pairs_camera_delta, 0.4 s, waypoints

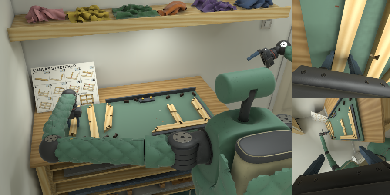R 646 -190 1775, -85 52 12, 50 71 49, 110. L -445 169 1795, 0 84 54, 100 -5 8, 44. Base. Camera 1168, 0 -84 -55

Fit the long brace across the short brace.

R: position x=+0 y=+0 z=+0 | L: position x=+0 y=-7 z=-4 rotation rx=+0.1 ry=+0.0 rz=+0.0 grip=-16 | base forward=+0 left=+0 turn_left=+0.0
